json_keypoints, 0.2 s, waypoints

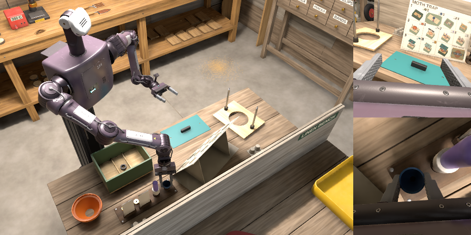R 578 -75 771, 27 -33 -91, -76 -64 0, 42. L 278 436 864, 98 -18 -7, -17 -97 15, 110. Base. Camera 1095 -784 2231, -36 58 -73, 85 53 -1
{"right": {"points": [545.6, -35.6, 879.1, 602.0, -54.7, 770.5, 554.8, -94.6, 770.6]}, "left": {"points": [159.9, 457.0, 872.8, 266.9, 372.4, 874.1, 288.4, 499.0, 854.2]}, "base": [0.0, 0.0, 0.000]}

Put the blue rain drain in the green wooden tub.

{"right": {"points": [546.0, -35.3, 881.3, 598.8, -57.4, 772.6, 558.9, -91.2, 772.7]}, "left": {"points": [160.4, 457.1, 872.5, 267.4, 372.4, 873.9, 288.9, 499.1, 854.1]}, "base": [0.2, -0.4, 0.001]}
